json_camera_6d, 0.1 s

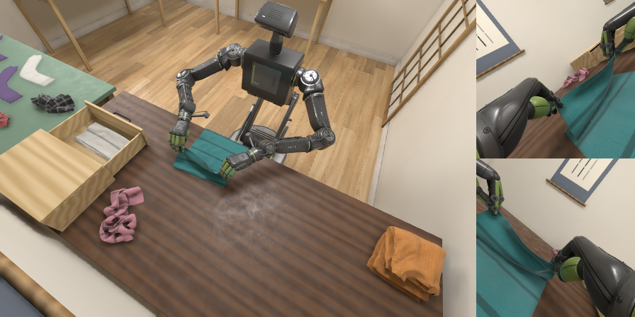R -263 -38 988, -12 96 25, -6 24 -97, 0, tips 11 43 123, 21 47 125, 3 50 127, -12 47 122, -27 49 109. L -68 63 929, -62 67 41, 62 10 78, 0, tips 13 -57 121, 22 -51 126, 3 -46 125, -13 -47 122, -28 -49 109. Base. Camera 886, 5 -56 -83
{"right": {"position": [-0.263, -0.038, 0.988], "rotation": [0.991, 0.129, -0.034, -0.065, 0.243, -0.968], "gripper": 0.000, "thumb": [0.011, 0.043, 0.123], "index": [0.021, 0.047, 0.125], "middle": [0.003, 0.050, 0.127], "ring": [-0.012, 0.047, 0.122], "little": [-0.027, 0.049, 0.109]}, "left": {"position": [-0.068, 0.063, 0.929], "rotation": [-0.479, -0.738, 0.475, 0.622, 0.095, 0.777], "gripper": 0.000, "thumb": [0.013, -0.057, 0.121], "index": [0.022, -0.051, 0.126], "middle": [0.003, -0.046, 0.125], "ring": [-0.013, -0.047, 0.122], "little": [-0.028, -0.049, 0.109]}, "base": [0.000, 0.000, 0.000]}

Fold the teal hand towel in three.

{"right": {"position": [-0.258, -0.042, 1.002], "rotation": [0.991, 0.129, -0.033, -0.060, 0.208, -0.976], "gripper": 0.000, "thumb": [0.021, 0.082, 0.099], "index": [0.018, 0.024, 0.112], "middle": [0.006, 0.034, 0.118], "ring": [-0.012, 0.047, 0.121], "little": [-0.027, 0.049, 0.109]}, "left": {"position": [-0.063, 0.060, 0.943], "rotation": [-0.479, -0.741, 0.471, 0.599, 0.116, 0.792], "gripper": 0.000, "thumb": [0.021, -0.088, 0.100], "index": [0.019, -0.025, 0.113], "middle": [0.006, -0.036, 0.118], "ring": [-0.013, -0.047, 0.122], "little": [-0.028, -0.050, 0.109]}, "base": [0.000, 0.000, 0.000]}
